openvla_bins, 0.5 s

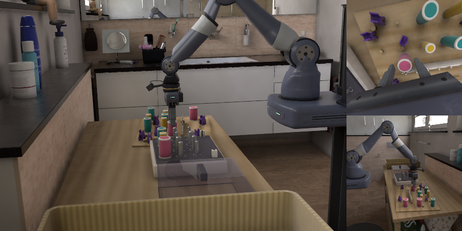R -5 21 1667, 3 97 23, -10 -23 97, 54. Base. Camera 1256, -3 -97 -23

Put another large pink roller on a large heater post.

129 133 129 128 128 128 126 128 128 128
